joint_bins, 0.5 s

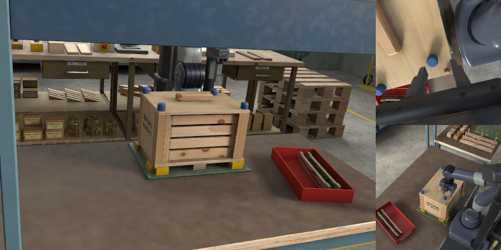R joints -5 -14 113 0 82 -85, 266 20 290, 0 0 -100, -100 -1 0, 46. Torso joints 481. Base. Camera 1649 -642 635, -87 36 -34, 35 93 10

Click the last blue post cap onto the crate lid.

129 143 139 128 102 127 106 128 128 128 128
